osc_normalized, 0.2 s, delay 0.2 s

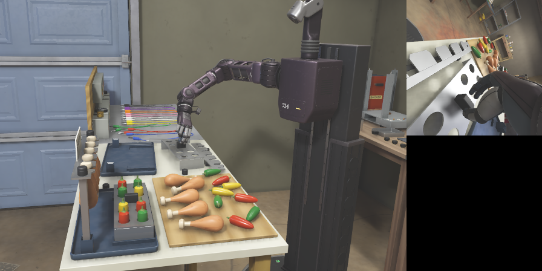R 362 -373 79, 33 -9 -94, 26 97 0, 27, tips 13 20 105, 20 59 106, 5 59 105, -9 34 56, -18 33 50. Base. Camera 1207 957 535, -56 -78 -27, -82 58 2

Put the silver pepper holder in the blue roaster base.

[-0.001, 0.002, -0.009, 0.000, 0.000, 0.000, 0.77, 0.001, 0.019, 0.000, 0.000, -0.030, 0.001, 0.000, -0.025, 0.001, 0.000, 0.000, 0.000, 0.000, 0.000, 0.000, 0.000, 0.000, 0.000]
